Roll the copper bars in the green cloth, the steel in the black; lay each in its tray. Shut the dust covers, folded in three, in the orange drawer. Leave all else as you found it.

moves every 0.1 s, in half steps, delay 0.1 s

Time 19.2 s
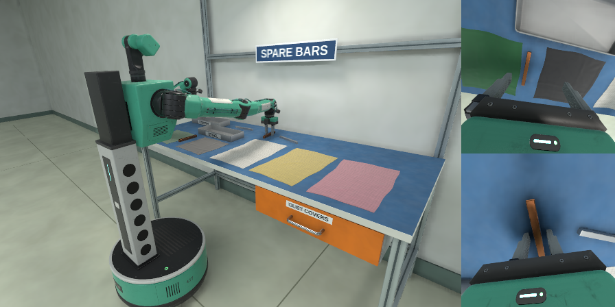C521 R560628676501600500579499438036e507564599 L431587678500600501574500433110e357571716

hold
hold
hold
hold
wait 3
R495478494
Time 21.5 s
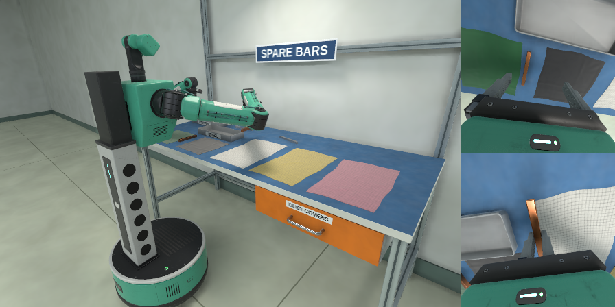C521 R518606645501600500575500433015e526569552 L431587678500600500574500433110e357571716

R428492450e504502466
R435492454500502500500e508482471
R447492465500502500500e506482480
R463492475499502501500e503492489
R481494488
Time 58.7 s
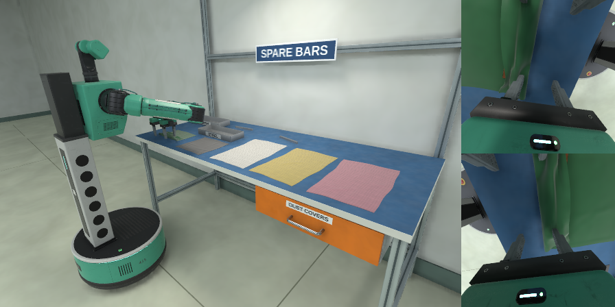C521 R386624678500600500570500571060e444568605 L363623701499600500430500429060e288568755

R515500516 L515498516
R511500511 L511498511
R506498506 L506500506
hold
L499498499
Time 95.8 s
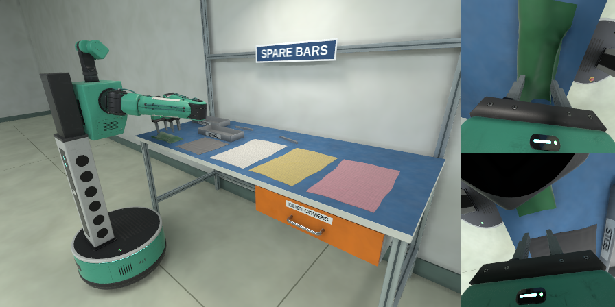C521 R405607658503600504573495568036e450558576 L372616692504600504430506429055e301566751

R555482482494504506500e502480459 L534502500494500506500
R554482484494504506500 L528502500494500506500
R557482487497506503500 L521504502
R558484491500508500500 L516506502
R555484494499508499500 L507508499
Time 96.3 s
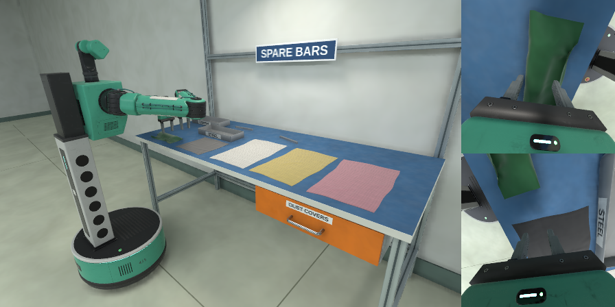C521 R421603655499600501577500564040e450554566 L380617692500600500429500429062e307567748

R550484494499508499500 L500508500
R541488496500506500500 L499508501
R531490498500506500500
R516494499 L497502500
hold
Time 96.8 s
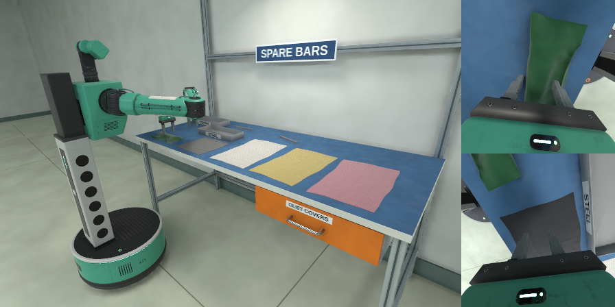C521 R432600654499600500581501559040e450552563 L381619692500600500429500429062e307568748

R497498500
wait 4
R494496500 L496498501
hold
R496498501
hold
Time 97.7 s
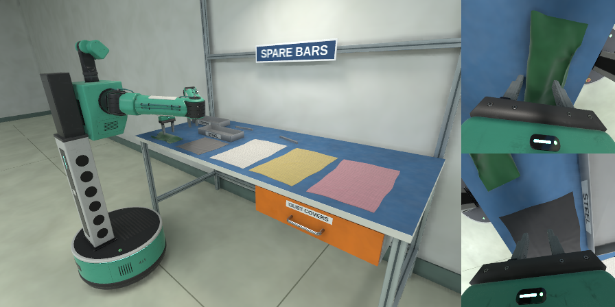C521 R431600654499600500580501559040e450552563 L380620693500600500429500429062e306568748

hold
L499504499
L499510499500500500503
L499514501
L499518501499500499495
L497520500
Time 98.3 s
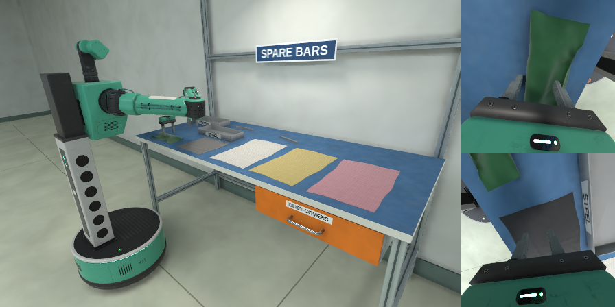C521 R431600654499600500580501559040e450552563 L381622693500600500429500429062e306570748

L499520499500500500500
L499516499
L499512499
hold
hold
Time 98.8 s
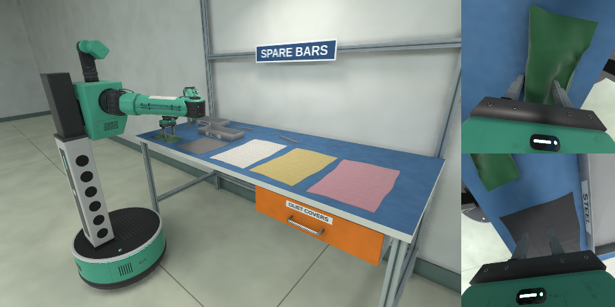C521 R431600654499600500580501559040e450552563 L381627692500600500429500429060e306572747

hold
hold
L499500501500500500494
hold
L499498501
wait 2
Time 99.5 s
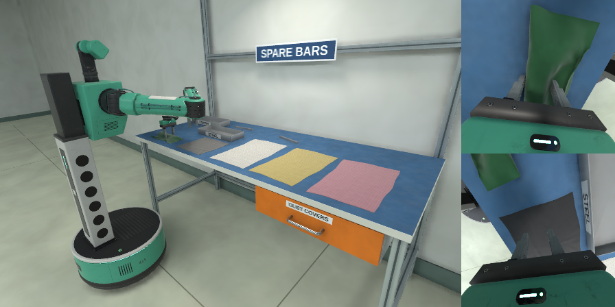C521 R431600654499600500580501559040e450552563 L381627693500600500429500429054e306572747

L497500500500498500495
hold
L497498503
hold
hold
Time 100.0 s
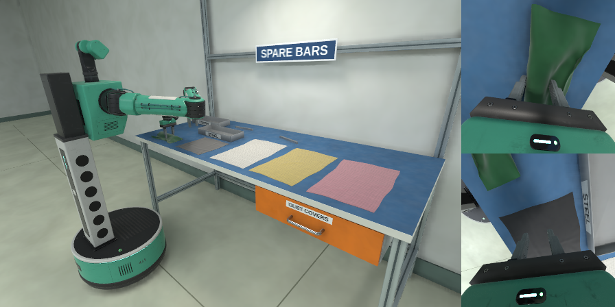C521 R431600654499600500580501559040e450552563 L381627693500600500430500429049e306572747

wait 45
L499500499500500500494
hold
L499498501
hold
hold
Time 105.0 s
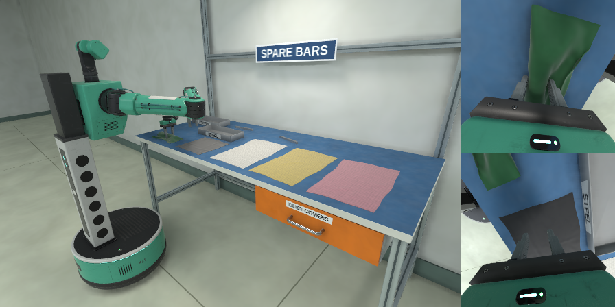C521 R431600654499600500580501559040e450552563 L381627693499600500430500429043e306572747

L497498500499500499494
hold
hold
L497500500501500499490
L497500500501500499490
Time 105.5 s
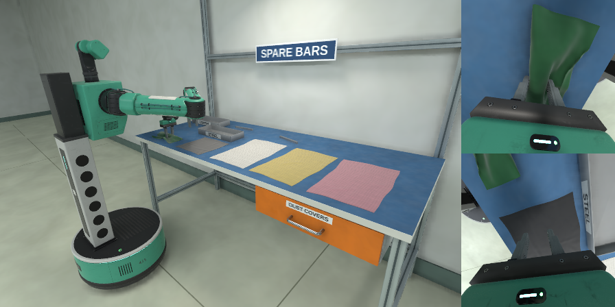C521 R431600654499600500580501559040e450552563 L381627693500600499430500429033e305572747

L497498500500500500490
L497500500500500500490
L497500500500500500490
hold
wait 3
L497490500
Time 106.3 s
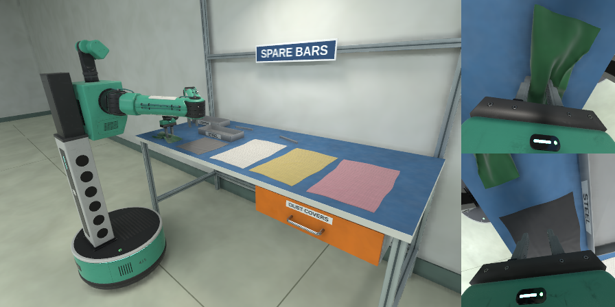C521 R431600654499600500580501559040e450552563 L381627693500600500430500429033e305572747

L499480499
L499468499
L499458499
L501454501e507472504
L504450504e507472504
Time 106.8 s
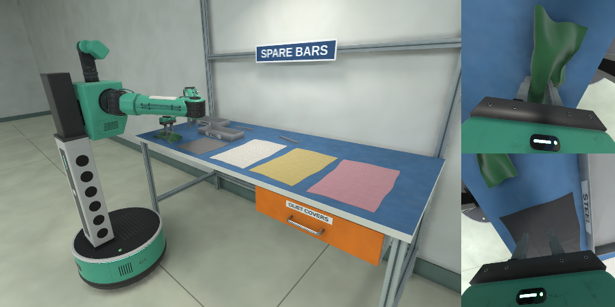C521 R431600654499600500580501559040e450552563 L381620693500600499430500428032e306568748

L506452509e510472502
L506454509
L507456510
L507456510
L507458510
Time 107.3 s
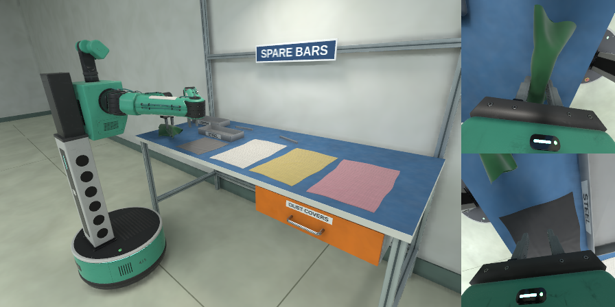C521 R431600654499600500580501559040e450552563 L384609696500600499430500429032e308562749

L507462507
L504468507
L503476506
L500484503
hold
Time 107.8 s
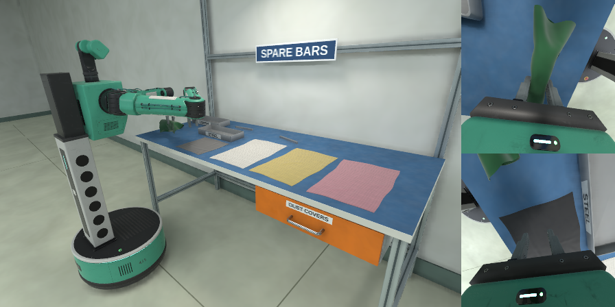C521 R431600654499600500580501559040e450552563 L385603698500600500430500429032e309559749

hold
hold
hold
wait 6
L497490508
L497486520
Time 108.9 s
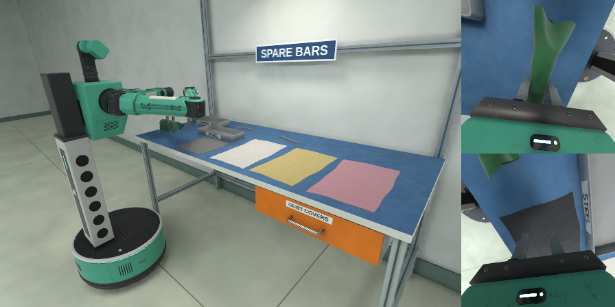C521 R431600654499600500580501559040e450552563 L385603698500600500430500429032e308558749

L498482530
L498480535501502501500
L498480541
L498480544
L498478544
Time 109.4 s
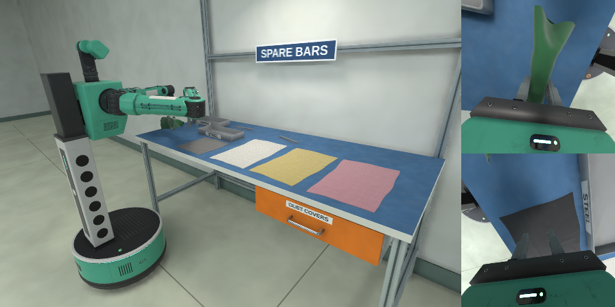C521 R431600654499600500580501559040e450552563 L386599707500600500429500429032e304556751

L498476541
L497476542
L498478544
L498480541
L498482535
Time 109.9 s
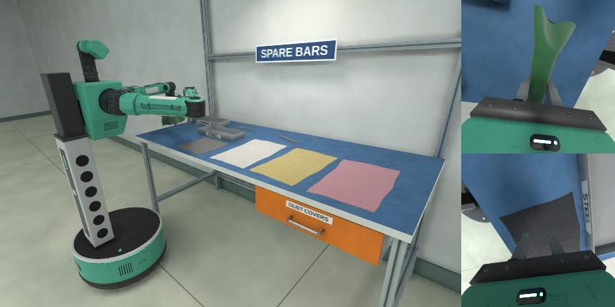C521 R431600654499600500580501559040e450552563 L386595719500600500429500429032e300553754

L498482530
L498484521
L497488511
hold
hold
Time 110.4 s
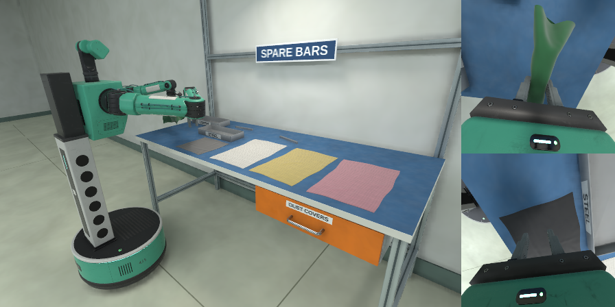C521 R431600654499600500580501559040e450552563 L386592725500600500429500429032e299552754

hold
hold
L497494497
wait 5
B501499500
B502497500
B502495500
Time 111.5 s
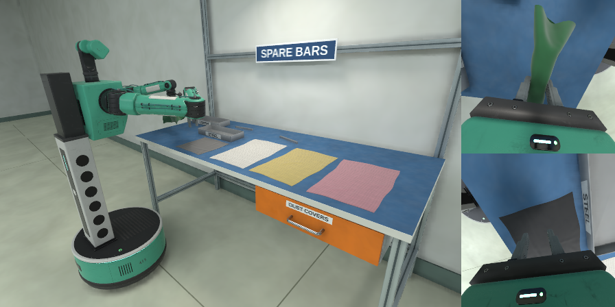C521 R432600654499600500580501559040e451552563 L386592725500600500429500429032e300552754

B503495500
B504494500
B504493500
B504492500
B505492500
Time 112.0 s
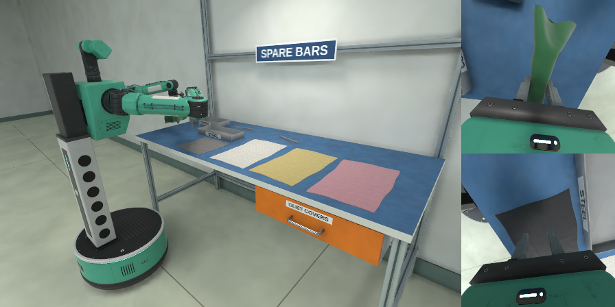C521 R436600653499600500580501559040e455552562 L390593724500600500429500429032e304552753

B505492500
B505491500
B505491500
B505491500
B505492500
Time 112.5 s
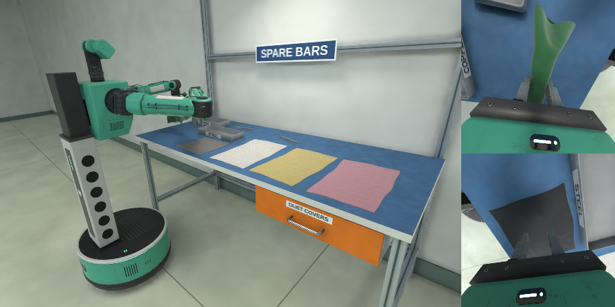C521 R441601652499600500580501559040e460552560 L396593723500600500429500429032e309552752

B504492500
B504493500
B504493500
B503494500
B503495500
